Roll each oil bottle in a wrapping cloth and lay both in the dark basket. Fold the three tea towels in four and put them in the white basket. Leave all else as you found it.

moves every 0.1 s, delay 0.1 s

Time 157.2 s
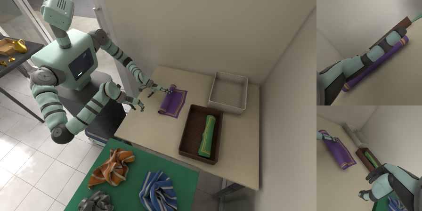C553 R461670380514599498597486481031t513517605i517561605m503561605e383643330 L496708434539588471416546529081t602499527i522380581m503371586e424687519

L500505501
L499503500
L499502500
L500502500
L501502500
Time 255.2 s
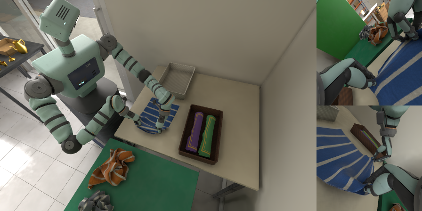C553 R458692371505600497590495457000t509533604i518540605m501546605e385662327 L492693358499600498535502594000t512468605i517457606m504457606e469662443

R505477515501499500500 L506477515500499500500
R505477514501499500500 L507477515500498500500
R504475514500498500500 L508476516
R504474514 L507475517500499499500
R505474514500499500500 L507474517500499499500
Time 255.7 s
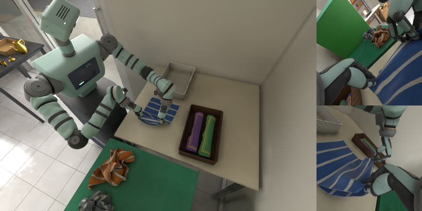C553 R461680378505600498591494460000t509533604i518540605m501546605e394657330 L496681366499600497532503595000t512468605i517457606m504457606e473661449

R505473514500498500500 L508474517500498500500
R506471515500497499500 L509473518499497499500
R507470516499496497500 L509471519499496497500
R508469516498496496500 L511469520499496496500
R509467516498496495500 L512468521498496495500
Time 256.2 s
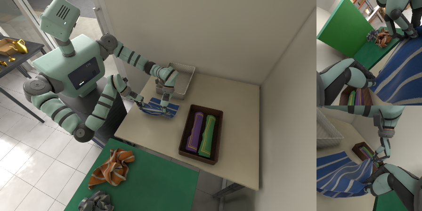C553 R465666385507600497593492464000t509533604i518540605m501546605e403650335 L500668375502600496528503596000t512468605i517457606m504457606e479656457

R510465515498496495500 L514467521498496495500e508488513
R510465515498496496500 L514467520498496496500e508487510
R510465513498496496500 L514467519498496496500
R510466510498496496500 L513468516498496496500
R509467506498496495500 L512469512498496495500
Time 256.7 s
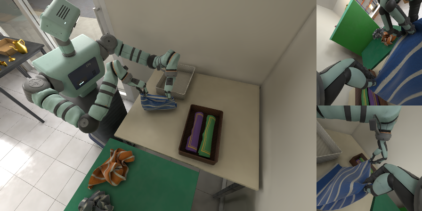C553 R472649393515599494594484472000t509533604i518540605m501546606e412639341 L508651386510599492521505598000t512468605i517457606m504457606e484649465

R508469503498495495500 L510470508498495495500
R507471499497493495500 L508472504497493495500
R506472496495491495500 L507472502495491495500
R506472494494490494500 L507474501494490495500e501496498
R507473493494490494500t510537477 L507474501494490495500e501497496
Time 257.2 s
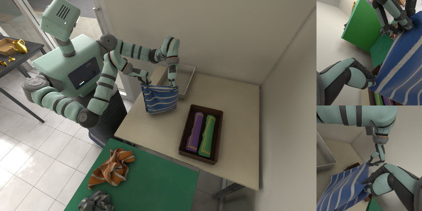C553 R478634394524597490595474484000t508534604i518539604m501546605e414630342 L514636389519597488510510599000t512468605i517457606m504457606e487642468

R508474490494490495500 L506475500494490494500
R508475488494490495500 L506476499494490494500
R508475486495490494500 L507477499495490495500i499517492
R509476484495490494500 L507478499494489495500
R509478481494490495500 L507478498494489494500
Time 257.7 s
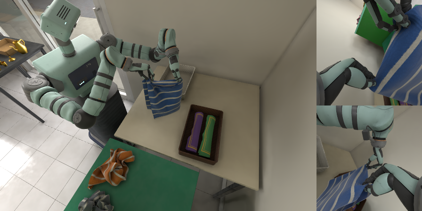C553 R484621388536592486593465505000t508534604i518539604m501546605e413626338 L519624389531593482492521598000t512468605i517457606m504457606e488639467

R508478479494490495500 L507479497494490495500
R508479476494490495500 L507480497494490495500
R507482476495491495500 L506482497495491495500
R503488485497494496500 L503488498497494497500
Rm504485492 L500495500499498498500
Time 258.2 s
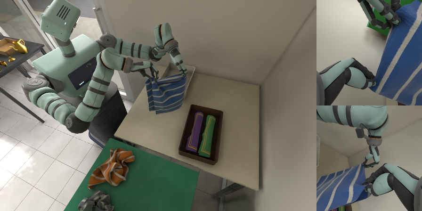C553 R490610376546587484587459527000t507535603i518538604m501546606e409623332 L524613388543588479477533592000t512468605i518457606m504457606e489636465

R498498499 L500498501
R498499500
hold
hold
hold
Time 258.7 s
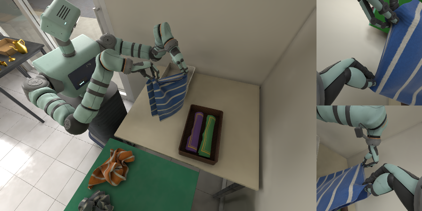C553 R490609375549586484585457530000t507535603i518538604m502547606e408624331 L525612387545587479475534591000t512468605i518457606m504457606e489635464

hold
hold
hold
hold
hold
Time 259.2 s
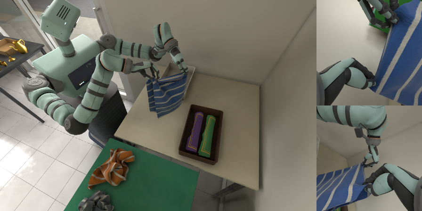C553 R490609375549586484585457530000t507535603i518538604m502547606e408624331 L525612387545587479475534591000t512468605i518457606m504457606e489635464

hold
hold
hold
hold
hold
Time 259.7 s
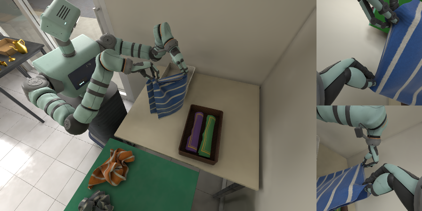C553 R490609375549586484585457529000t507535603i518538604m502547606e408624331 L525612387545587479475534591000t512468605i518457606m504457606e489635464

hold
hold
hold
hold
hold
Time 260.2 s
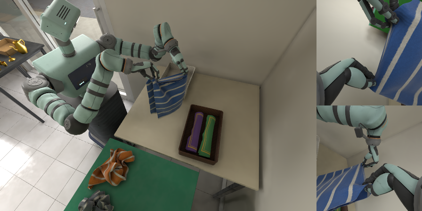C553 R490609375549586484585457530000t507535603i518538604m502547606e408624331 L525612387545587479475534591000t512468605i518457606m504457606e489635464

hold
hold
hold
hold
hold
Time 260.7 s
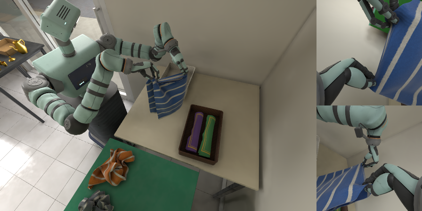C553 R490609375549586484585457529000t507535603i518538604m502547606e408624331 L525612387545587479475534591000t512468605i518457606m504457606e489635464

hold
hold
hold
hold
hold
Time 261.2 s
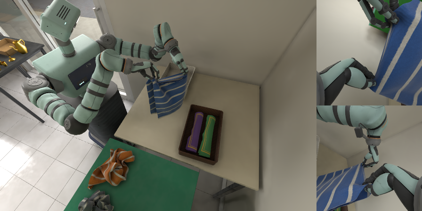C553 R490609375549586484585457529000t507535603i518538604m502547606e408624331 L525612387545587479475534591000t512468605i518457606m504457606e489635464

hold
hold
hold
hold
hold
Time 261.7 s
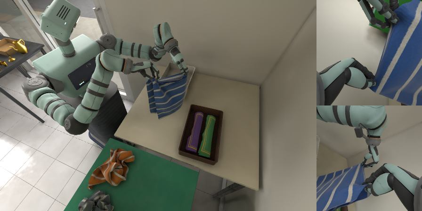C553 R490609375549586484585457529000t507535603i518538604m502547606e408624331 L525612387545587479475534591000t512468605i518457606m504457606e489635464

hold
hold
hold
hold
hold
hold
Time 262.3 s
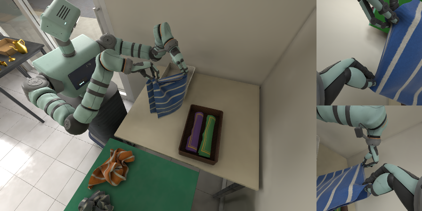C553 R490609375549586484585457530000t507535603i518538604m502547606e408624331 L525612387545587479475534591000t512468605i518457606m504457606e489635464

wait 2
B500500503
B500500512
B500500525
B501499538
B501499549
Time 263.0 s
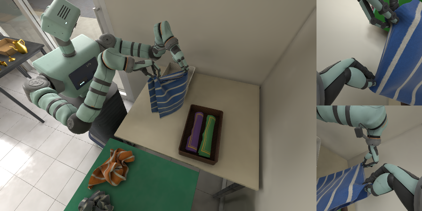C553 R493609379549586486584457533000t507535603i518538604m502547606e412624333 L526612393545587481472534590000t512468605i518457606m504457606e487635469

B501499559
B501499566
B501499571
B501500574
B501500574
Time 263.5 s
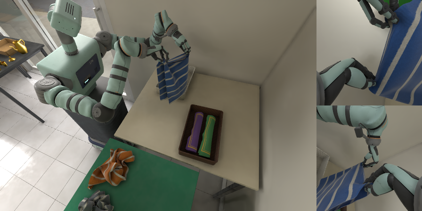C553 R503609410551586497575457551000t507535603i518538604m502547606e435624346 L533612431549587492452534581000t512468605i518457606m504457606e477635496

B501499572
Ri496477485 B500499567
B500499560
B501499550
B501500539
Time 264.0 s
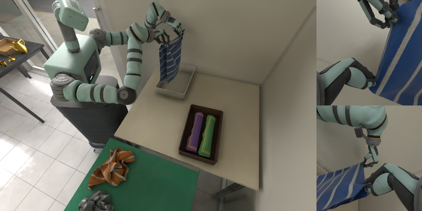C553 R505609448550586511559457569000t507535603i518537604m502547606e457624368 L529612476549587505433534566000t512468605i518457606m504457606e458636524

B500500527
B500500514
hold
hold
hold
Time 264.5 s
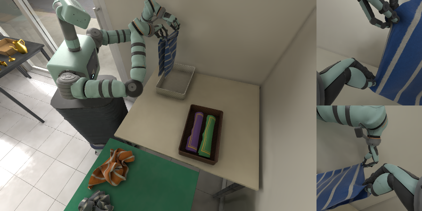C553 R504609460549586515552457574000t507535603i518537604m502547606e463624377 L525612491548587509427534559000t512468605i518457606m504457606e450635532

hold
hold
R498498499500500500500 L498498499
hold
hold
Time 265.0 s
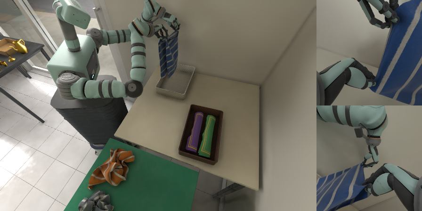C553 R504609460549586515552457574000t507535603i518537604m502547606e463624377 L525612490548587509427534559000t512468605i518457606m504457606e451635532

hold
L499499500
hold
hold
R498499499
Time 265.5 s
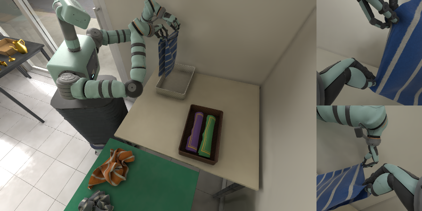C553 R504609460549586515552457574000t507535603i518537604m502547606e463624377 L525612490548587509427534559000t512468605i518457606m504457606e451635532

hold
hold
hold
hold
hold
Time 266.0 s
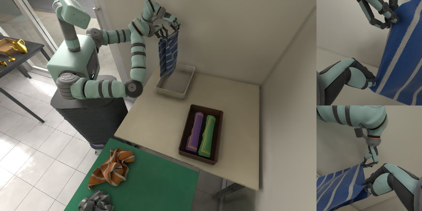C553 R504609460549586515552457574000t507535603i518537604m502547606e463624377 L525612490548587509427534559000t512468605i518457606m504457606e451635532

hold
hold
hold
hold
hold
